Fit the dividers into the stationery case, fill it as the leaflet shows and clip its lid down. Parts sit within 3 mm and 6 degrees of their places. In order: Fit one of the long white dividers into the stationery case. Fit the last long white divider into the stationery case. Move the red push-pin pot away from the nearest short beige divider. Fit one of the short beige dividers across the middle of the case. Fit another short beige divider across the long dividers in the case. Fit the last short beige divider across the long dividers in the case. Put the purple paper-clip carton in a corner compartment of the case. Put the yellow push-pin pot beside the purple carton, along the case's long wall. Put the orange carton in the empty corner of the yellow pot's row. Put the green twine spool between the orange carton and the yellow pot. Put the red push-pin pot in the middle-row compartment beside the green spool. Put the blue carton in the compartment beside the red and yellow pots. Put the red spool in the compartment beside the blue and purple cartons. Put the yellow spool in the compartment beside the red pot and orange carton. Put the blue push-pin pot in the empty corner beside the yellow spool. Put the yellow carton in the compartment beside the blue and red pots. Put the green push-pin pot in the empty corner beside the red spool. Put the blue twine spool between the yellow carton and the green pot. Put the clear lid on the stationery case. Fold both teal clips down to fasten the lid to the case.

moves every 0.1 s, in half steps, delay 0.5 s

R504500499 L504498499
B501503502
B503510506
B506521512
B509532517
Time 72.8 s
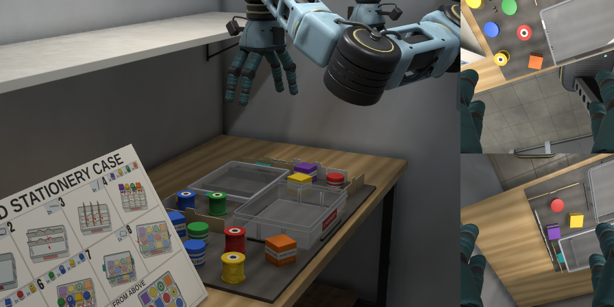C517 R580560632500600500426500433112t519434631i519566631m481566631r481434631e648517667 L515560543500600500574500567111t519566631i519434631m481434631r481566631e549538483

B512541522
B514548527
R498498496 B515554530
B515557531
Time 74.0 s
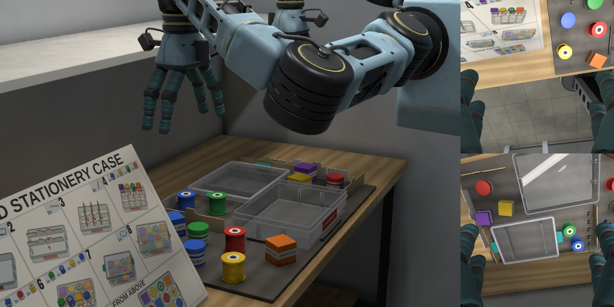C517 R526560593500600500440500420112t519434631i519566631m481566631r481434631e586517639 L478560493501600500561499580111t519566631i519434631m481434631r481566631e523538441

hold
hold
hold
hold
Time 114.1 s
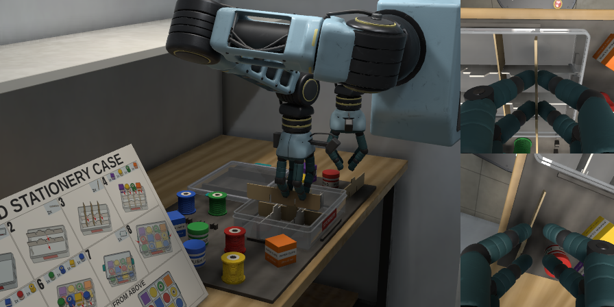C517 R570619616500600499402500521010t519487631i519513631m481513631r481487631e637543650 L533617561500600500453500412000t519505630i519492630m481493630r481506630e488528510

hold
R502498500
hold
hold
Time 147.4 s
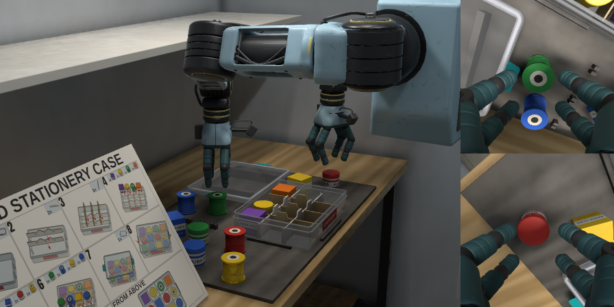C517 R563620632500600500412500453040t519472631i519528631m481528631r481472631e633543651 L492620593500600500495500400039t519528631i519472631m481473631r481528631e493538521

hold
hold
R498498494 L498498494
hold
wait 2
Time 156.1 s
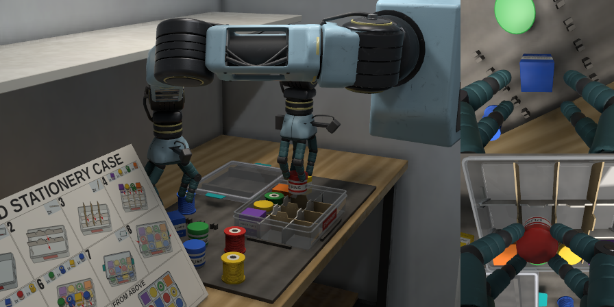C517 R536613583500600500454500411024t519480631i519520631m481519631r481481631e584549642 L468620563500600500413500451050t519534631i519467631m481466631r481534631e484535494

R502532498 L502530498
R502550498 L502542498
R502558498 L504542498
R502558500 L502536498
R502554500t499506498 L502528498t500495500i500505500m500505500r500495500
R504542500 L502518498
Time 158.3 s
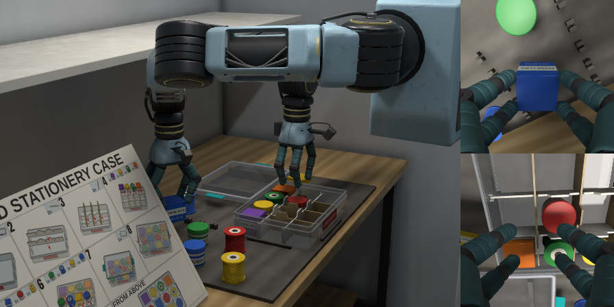C517 R536618597500600500448500415040t519472631i519528631m481528631r481472631e593549646 L469617563500600500412500452039t519528631i519472631m481472631r481528631e484534493

R498502636502520500500t500497500i500503500r500497500 L607488512500548500500
R499504616502516500500 L607488512500550498500
R501504592502514500500m500501500 L608490510498550498500
R501502556 L608492510498550498500
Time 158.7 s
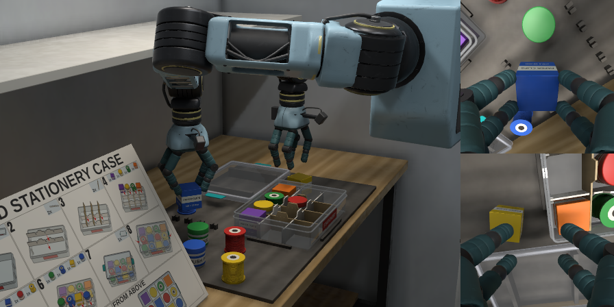C517 R535616621500600499439499421047t519469631i519531631m481531631r481469631e604545651 L481613565499600500405499470039t519528631i519472631m481472631r481528631e484529493

R500500528 L608494510500550500500
L608494510500548500500
L608494510500548498500
L608494510500548498500
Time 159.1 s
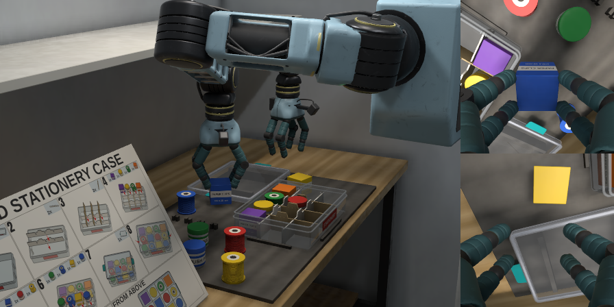C517 R535616640500600499431500427052t519466631i519534631m481533631r481466631e609544652 L498611567499600500400499497039t519528631i519472631m481472631r481528631e484528497

L602496508500548498500
L580508507500538500500
L554520503500524500500
L530520500500512498500
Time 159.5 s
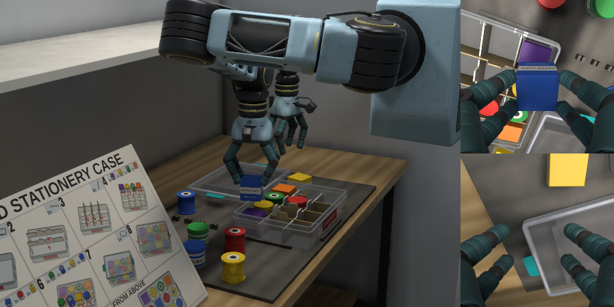C517 R535617644500600500430500429052t519466631i519534631m481534631r481466631e609544652 L515611569499600500403499524039t519528631i519472631m481472631r481528631e486528504

hold
hold
hold
hold
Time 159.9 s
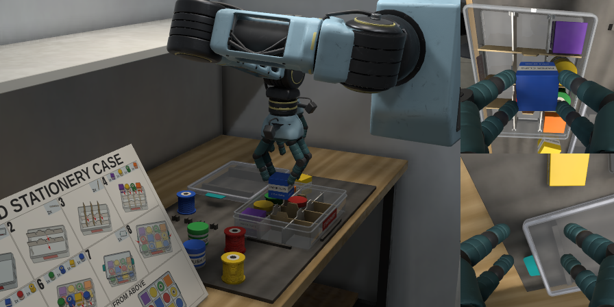C517 R535617644500600500430500429052t519466631i519534631m481534631r481466631e609544652 L528611571499600500410499544039t519528631i519472631m481472631r481528631e488529512

hold
L500500498
R500498496
L498502496e502494502
Le502494502
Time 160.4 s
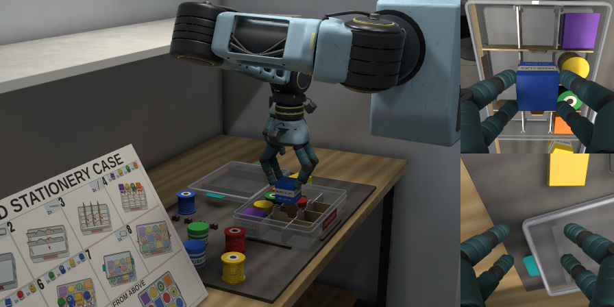C517 R535617644500600500430500429052t519466631i519534631m481534631r481466631e609544652 L530613571500600500411500546039t519528631i519472631m481472631r481528631e489530513

R500498496
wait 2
L498514496
L498532494500502500500
L498550494
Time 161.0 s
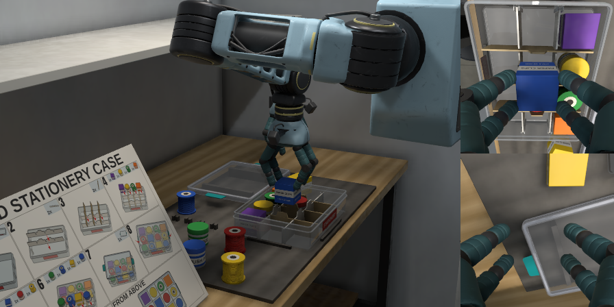C517 R535617644500600500430500429052t519466631i519534631m481534631r481466631e609544652 L530613571500600500411500546039t519528631i519472631m481472631r481528631e489529513

L500558496
L500558498
L500552496
L500540496
L502530496t500496499i500507498m500507498r500493498
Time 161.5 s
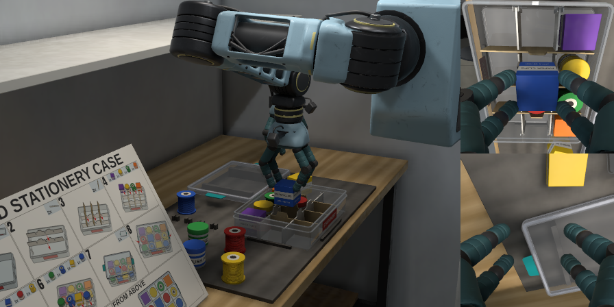C517 R535616644500600500430500429052t519466631i519534631m481534631r481466631e609544652 L530616570500600499411500547039t519528631i519472631m481472631r481528631e489531514

L502518498t500499500i500502500m500502500r500498500
L500510498t500501500i500499500m500499500r500501500
Lt500503500i500497500m500497500r500503500
L500500496
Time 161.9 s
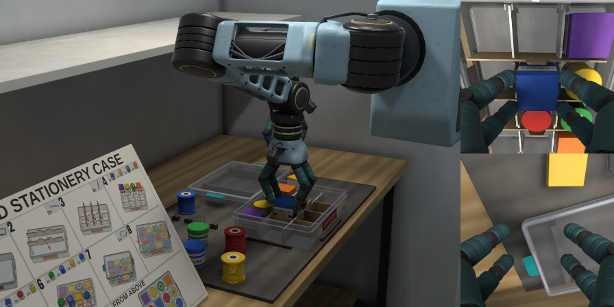C517 R535617644500600500430500429052t519466631i519534631m481534631r481466631e609544652 L529625570500600499412501547039t519528631i519472631m481472631r481528631e489536515

L500484496
L498464494500498502500t500499500i500500499m500499500r500501500
L483450481500492502500t500499500i500501500
L466444466500484500500t500500501m500501500r500499500e481460451
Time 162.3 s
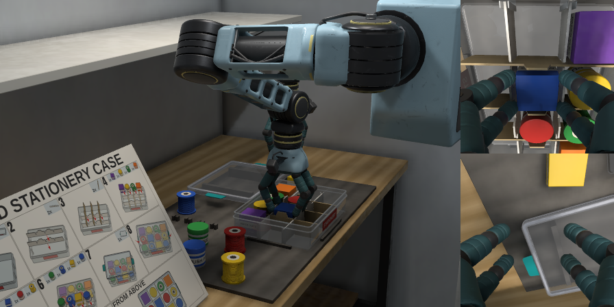C517 R535617644500600500430500429052t519466631i519534631m481534631r481466631e609544652 L530628570500600500412500547042t519529631i519471631m481471631r481529631e490538515

L443456443500474500500t500500501e473464420
L424470425500466500500t500499500e472470400
L413486413500460500500t500495499i500506499m500506499r500494499e475480384
L409496408500458500500t500498499i500501500m500501500r500499500e483488383
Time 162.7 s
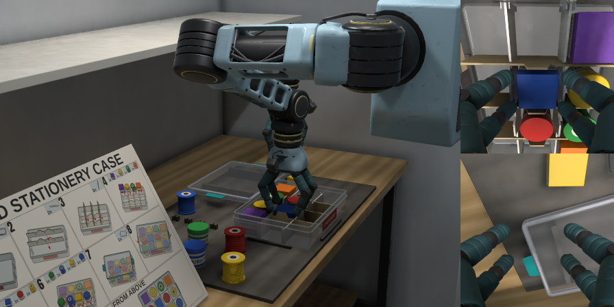C517 R535617644500600500430500429052t519466631i519534631m481534631r481466631e609544652 L529626570500600500411500546045t519530631i519469631m481470631r481531631e489535514

R500498498 L413502413500460500500t500496499i500506499m500506499r500494499
L421506419500464500500t500501501i500499501m500499501r500501501
L434506434498470500500t500501501
L451506449498476500500
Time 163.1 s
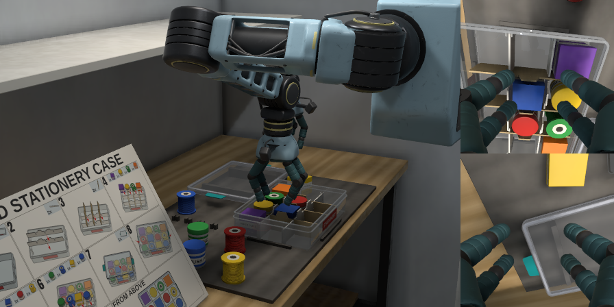C517 R535617644500600500430500429052t519466631i519534631m481534631r481466631e609544652 L520619561500600500406500534043t519530631i519470631m481470631r481530631e485530500

L470504468i500499500m500499500r500501500
L485502483
hold
hold
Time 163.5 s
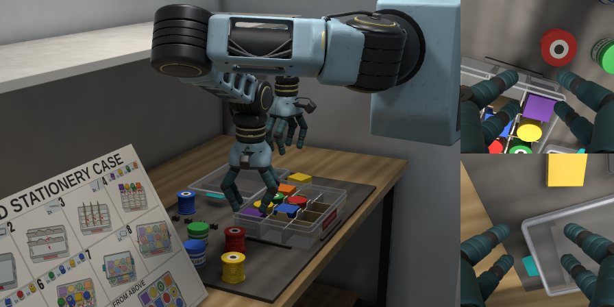C517 R535616644500600500430500429052t519466631i519534631m481534631r481466631e609544652 L507619548500600501401500513037t519527631i519473631m481474631r481527631e484530482

L502500498500500502500
hold
hold
hold
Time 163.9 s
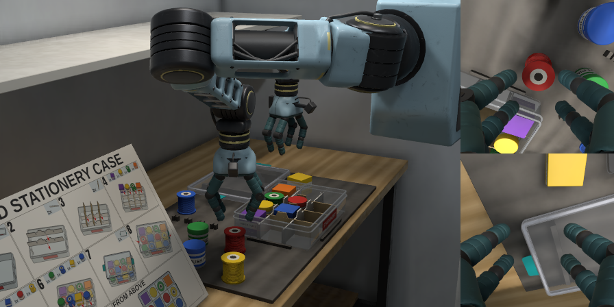C517 R534616644500600500430500429052t519466631i519534631m481534631r481466631e609544652 L501620543501600500400501505040t519528631i519472631m481472631r481528631e484530477

hold
hold
hold
L502498500
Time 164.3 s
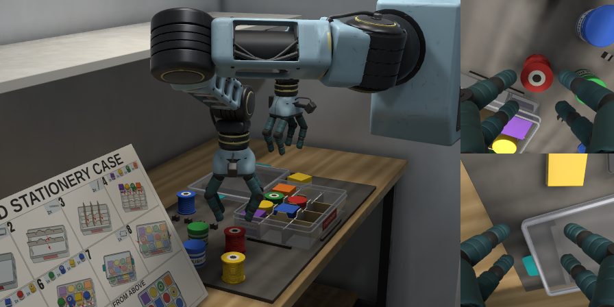C517 R534616644500600500430500429052t519466631i519534631m481534631r481466631e609544652 L501620543500600500400500505040t519528631i519472631m481472631r481528631e484530477

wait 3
L502514498
L502530498
L502542498
L500544498
L500538498
L502530498t500494500i500505500m500505500r500495500
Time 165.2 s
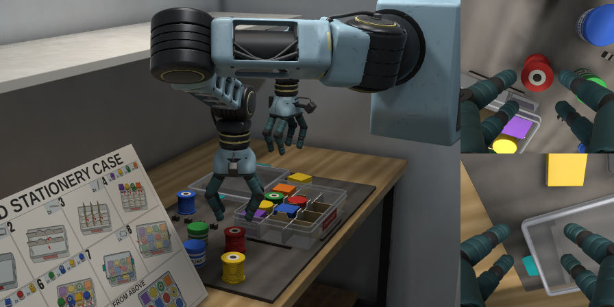C517 R534616644500600500430500429052t519466631i519534631m481534631r481466631e609544651 L501620543500600500400500505040t519528631i519472631m481472631r481528631e484530478

L502520498
Lt500494500i500505500m500505500r500495500
Lt500494500i500505500m500505500r500495500
Lt500494500i500505500m500505500r500495500
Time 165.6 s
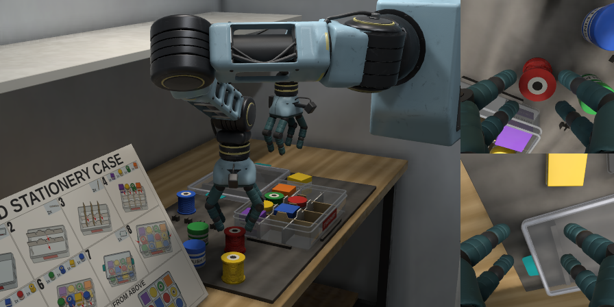C517 R534616644500600500430500429052t519466631i519534631m481534631r481466631e609544651 L501627543500600499400500504040t519528631i519472631m481472631r481528631e484533480

Lt500499500i500505500m500499500r500495500
L502498498t500497499i500504499m500503499r500497499
Re500500500 L502488498t500494497i500508497m500509497r500493497e500488500
L502472498t500492497i500511496m500512497r500491497
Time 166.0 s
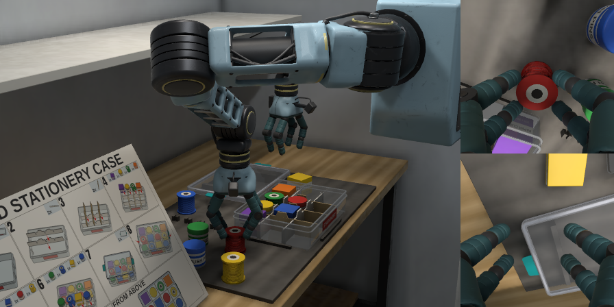C517 R534616644500600500430500429052t519466631i519534631m481534631r481466631e609544652 L501629543500600500400500505028t519521632i519477631m481477631r481523631e483535480

L502446500r500491497
L502426500
L506410502m500510497
L512408507500504500500
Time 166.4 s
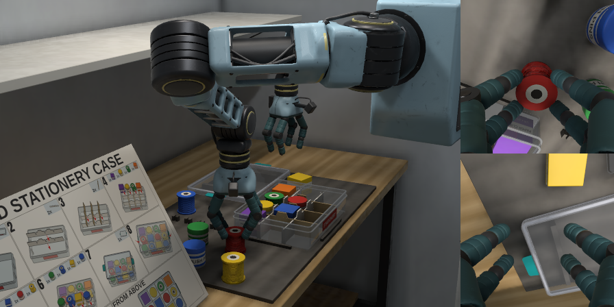C517 R534616644500600500430500429052t519466631i519534631m481534631r481466631e609544652 L501629543500600500400500505025t519520631i519478631m481478631r481521631e483534480

L531424518500516500500
L552448533500530500500e499472544
L570472544500542498500
L579488551498548500500
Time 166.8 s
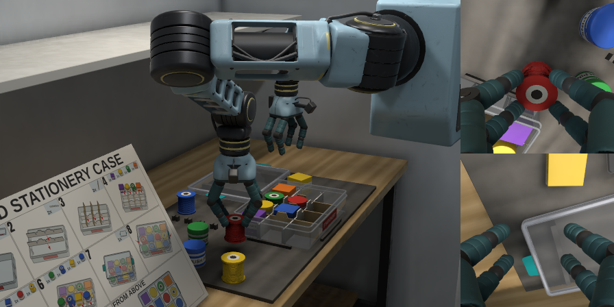C517 R534616644500600500430500429052t519466631i519534631m481534631r481466631e609544652 L502619543500600500400500505023t519519631i519479631m481479631r481520631e484530477

L583498553500550500500
L583506553500548500500
L566518540500538498500
L547528527500524498500
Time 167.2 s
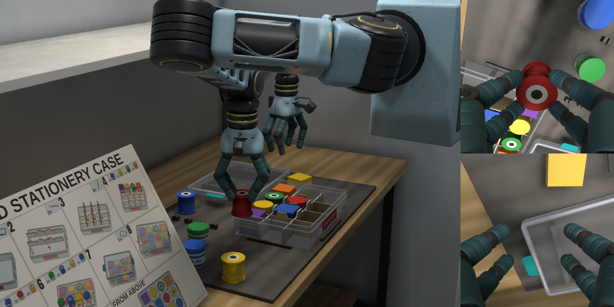C517 R534616644500600500430500429052t519466631i519534631m481534631r481466631e609544652 L508609547499600500401499517023t519519631i519479631m481479631r481520631e484525481

L525524514
hold
L504506498502502500500
hold
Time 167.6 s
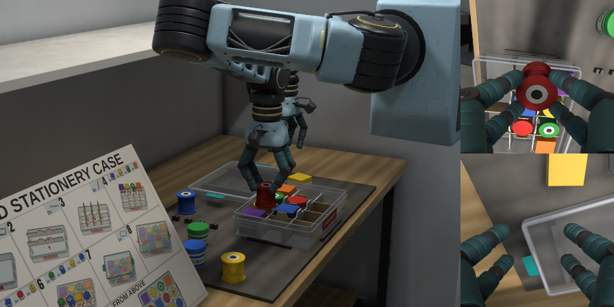C517 R535616644500600500430500429052t519466631i519534631m481534631r481466631e609544652 L520610556499600499409500542023t519519631i519479631m481479631r481520631e484525496

hold
hold
L500514500496500502500
L502532500492500504500e506510532
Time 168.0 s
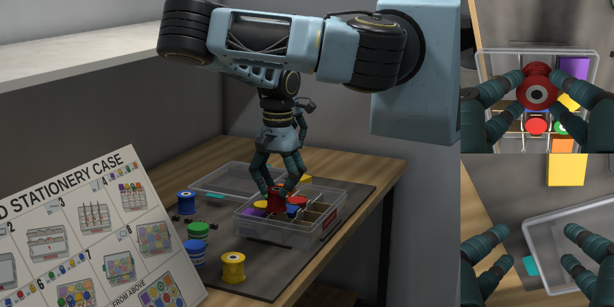C517 R534616644500600500430500429052t519466631i519534631m481534631r481466631e609544652 L523613558500600499411500546023t519519631i519479631m481479631r481520631e485527500

L502548500
L502556500
L500556498
L500552498
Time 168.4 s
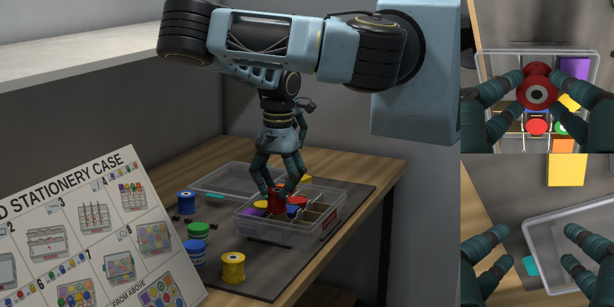C517 R535616644500600500430500429052t519466631i519534631m481534631r481466631e609544652 L523614558500600500412500547023t519519631i519479631m481479631r481520631e485527500

L500540496
L502530498t499495499i500507498m500508498r500493498
L502518498t500498499i500502499m500503499r500498499
L500510498t500501500i500499500m500499500r500501500
